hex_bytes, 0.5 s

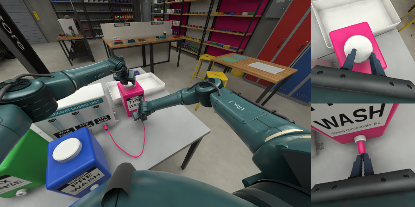R -108 545 473, -26 85 46, 87 0 49, 7. L -164 340 583, 4 79 61, 100 2 -9, 37. Base. Head -15 42. Camera 586, 0 66 75, 100 0 0

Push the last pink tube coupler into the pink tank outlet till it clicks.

7F27E2822800800800FFF800800800800800800ABC800800800800800
